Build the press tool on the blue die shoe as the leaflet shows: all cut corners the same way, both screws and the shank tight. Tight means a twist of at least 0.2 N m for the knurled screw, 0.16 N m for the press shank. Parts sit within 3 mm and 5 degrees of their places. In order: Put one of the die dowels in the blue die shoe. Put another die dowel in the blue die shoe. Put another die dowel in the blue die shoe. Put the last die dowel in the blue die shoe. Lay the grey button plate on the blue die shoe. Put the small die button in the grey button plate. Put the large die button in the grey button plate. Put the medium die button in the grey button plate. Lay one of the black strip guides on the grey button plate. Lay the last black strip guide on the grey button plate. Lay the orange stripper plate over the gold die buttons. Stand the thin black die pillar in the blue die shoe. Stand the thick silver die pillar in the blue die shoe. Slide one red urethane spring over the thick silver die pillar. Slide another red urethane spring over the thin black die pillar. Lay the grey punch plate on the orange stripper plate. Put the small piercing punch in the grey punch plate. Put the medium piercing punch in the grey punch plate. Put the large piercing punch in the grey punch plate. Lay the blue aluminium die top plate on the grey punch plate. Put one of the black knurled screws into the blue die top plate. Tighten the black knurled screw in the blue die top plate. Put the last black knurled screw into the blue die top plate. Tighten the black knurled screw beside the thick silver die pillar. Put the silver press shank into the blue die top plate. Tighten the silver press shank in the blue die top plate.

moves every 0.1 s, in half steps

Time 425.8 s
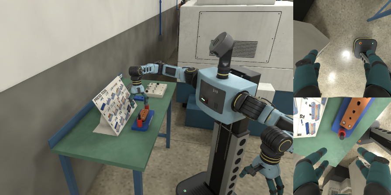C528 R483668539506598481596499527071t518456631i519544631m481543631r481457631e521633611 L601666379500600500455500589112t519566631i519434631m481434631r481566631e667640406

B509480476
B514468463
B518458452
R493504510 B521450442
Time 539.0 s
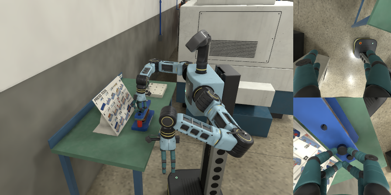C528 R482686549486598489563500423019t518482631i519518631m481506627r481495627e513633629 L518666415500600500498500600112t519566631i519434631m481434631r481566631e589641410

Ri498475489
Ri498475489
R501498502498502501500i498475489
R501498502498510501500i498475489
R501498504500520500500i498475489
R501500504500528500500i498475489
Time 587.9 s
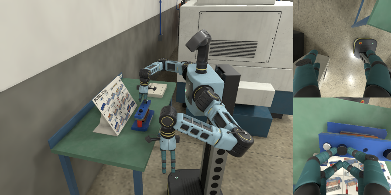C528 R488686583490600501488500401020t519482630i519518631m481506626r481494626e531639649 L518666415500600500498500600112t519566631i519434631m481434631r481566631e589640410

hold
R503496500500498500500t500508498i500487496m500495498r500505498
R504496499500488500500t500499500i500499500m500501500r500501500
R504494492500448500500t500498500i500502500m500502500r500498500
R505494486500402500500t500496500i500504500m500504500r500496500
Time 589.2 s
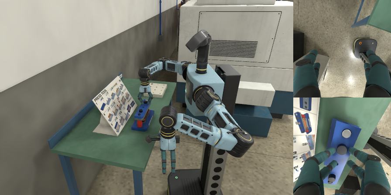C528 R494686578502600490599500516030t519477631i519523631m481521631r481479631e531638649 L518666415500600500498500600112t519566631i519434631m481434631r481566631e589641410

R523500510500350500500r500498500
R520500513500350500500
R516500518500350500500m500501500r500499500
R513500520500350500500
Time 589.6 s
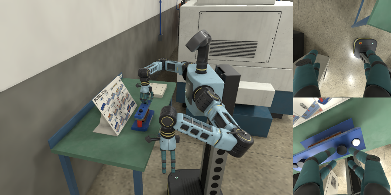C528 R497686580508600495551500586029t519477631i519523631m481522631r481478631e531639649 L518666415500600500498500600112t519566631i519434631m481434631r481566631e589641410

R509500521500350500500
R504500522502350499500e494496495
R500498523502350499500e494494495
R494498522502350499500e495492496
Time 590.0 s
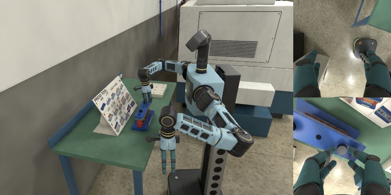C528 R497686584509600504468500595029t519477631i519523631m481523631r481478631e530638648 L518666415500600500498500600112t519566631i519434631m481434631r481566631e589640410

R490500520500350500500e498492501
R488500517500350500500
R485500514500350500500
R482498509500350500500
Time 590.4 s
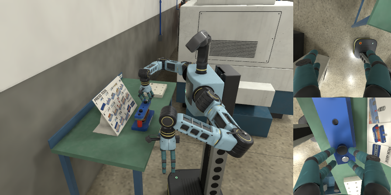C528 R494686586503600509407500536029t519477631i519523631m481523631r481478631e530637648 L518666415500600500498500600112t519566631i519434631m481434631r481566631e589641410

R481500505500350500500
R480502500500350500500
R482502496500350500500
R484502492500358500500
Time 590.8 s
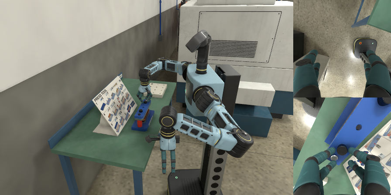C528 R491686586495600508412500452029t519477631i519523631m481523631r481478631e530637648 L518666415500600500498500600112t519566631i519434631m481434631r481566631e589641410

R490502493501398502500
R495500496501444502500
hold
hold
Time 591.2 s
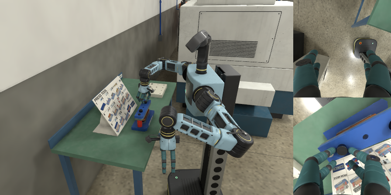C528 R489686585492599507434500425029t519477631i519523631m481523631r481478631e530637649 L518666415500600500498500600112t519566631i519434631m481434631r481566631e589641410

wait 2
R503500500500502500500t500506500i500494500m500496500r500504500
hold
R504500502500504500500t500506500i500494500m500496500r500505500
R502500503t500500499i500499499m500496500r500504500
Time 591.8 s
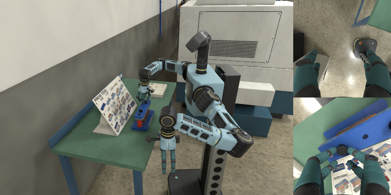C528 R489686585492599507433500426022t519481632i519520632m481519631r481481631e530637649 L518666415500600500498500600112t519566631i519434631m481434631r481566631e589641410

R502500503500504500500t500506498i500491497m500493498r500506498
R502500503500514500500t500515494i500477490m500481492r500519492
R508500507500552500500t500522490i500467483m500472485r500528485e498496497
R514500509500598500500m500477487r500523487e497496500
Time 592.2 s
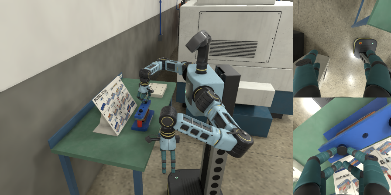C528 R490686586493599508426500432019t519483631i519518631m481506626r481495626e530637648 L518666415500600500498500600112t519566631i519434631m481434631r481566631e589641410

R520498510500632500500t500519492i500471485m500487493r500513493e497494500
R523498507498646501500t500517493i500473487m500490495r500510495e498504497
R524498502500648500500t500516494i500474488m500491496e496506495
R523498497500650500500t500515494r500509496e496508495
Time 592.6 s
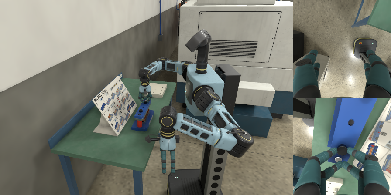C528 R493686587499599510400500494019t519483630i519518631m481506626r481495626e530637648 L518666415500600500498500600112t519566631i519434631m481434631r481566631e589640410

R522498493500650500500i500475489m500492496r500508496e496506495
R520498490500650500500i500476489m500493496r500507496e500506500
R517498487498650501500t500514495i500477490m500493497r500507497e502500503
R513498485498650501500m500494497r500506497
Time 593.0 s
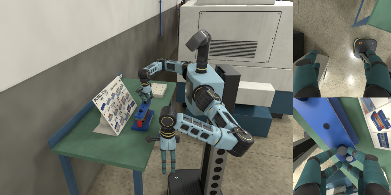C528 R496686585508599506439500579019t519483631i519518631m481506626r481494626e530638648 L518666415500600500498500600112t519566631i519434631m481434631r481566631e589640410

R509498483500650500500
R505498481500650500500t500514495i500478491
R500500480500650500500t500513495m500495497r500505497
R495500481498650501500i500479491
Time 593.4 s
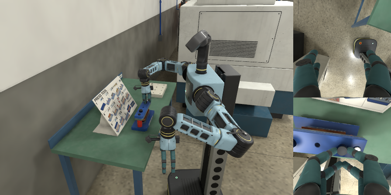C528 R497687581510599498521499598020t519482631i519518631m481506626r481494627e530639648 L518666415500600500498500600112t519566631i519434631m481434631r481566631e589641410

R492498483498650501500
R489498486500650500500
R484498489500650500500t500514495i500478490m500494497r500506497
R482500493500650500500e502494503
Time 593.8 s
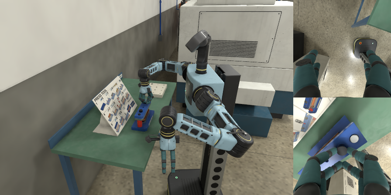C528 R495687578505599491588499547020t518482631i519518631m481506626r481494626e531640649 L518666415500600500498500600112t519566631i519434631m481434631r481566631e589641410

R482498499498650501500i500477490m500493497r500507497
R481498502498650501500
R482498506500650500500
R483500511500650500500
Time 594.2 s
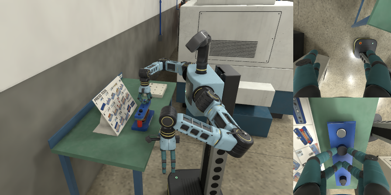C528 R491687578496599490593500463019t518482631i519518631m481506626r481494626e531639649 L518666415500600500498500600112t519566631i519434631m481434631r481566631e589641410

R487498515500648500500
R489498518500650500500
R493498520500650500500
R497498522500642500500
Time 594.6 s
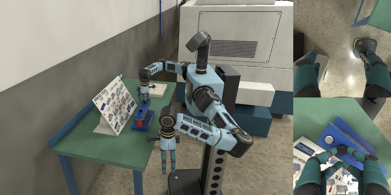C528 R489687581491600497532500405019t518482631i519518631m481506626r481494626e531640649 L518666415500600500498500600112t519566631i519434631m481434631r481566631e589641410

R501498517501602502500i499478491m500494497r500506497
hold
hold
R501498502500504500500
